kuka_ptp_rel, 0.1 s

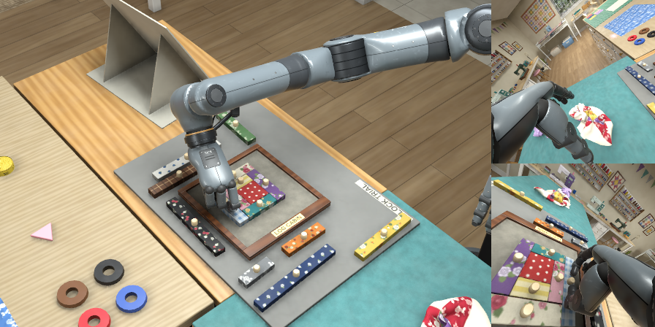R joints 38 62 -9 53 97 -87 -71, 591 -521 36, 4 7 -100, 55 83 8, 8, tips 17 28 108, 25 61 109, 6 44 67, -13 42 60. L joints 101 49 -62 99 -104 94 -110, 505 -29 287, 0 0 -100, -100 0 0, 96, tips 17 13 122, 29 -106 123, 6 -107 125, -18 -107 121. Torso joints 652. Camera 1352 80 1114, -58 -41 -70, -58 81 0

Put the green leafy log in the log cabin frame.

R: GRIP(11.5)
R: SET_thumb({thumb_x 0.0, thumb_y 1.5, thumb_z 0.0})
R: SET_middle({middle_x 0.0, middle_y 0.0, middle_z 2.2})
R: SET_ring({ring_x 0.0, ring_y 0.0, ring_z 1.2})
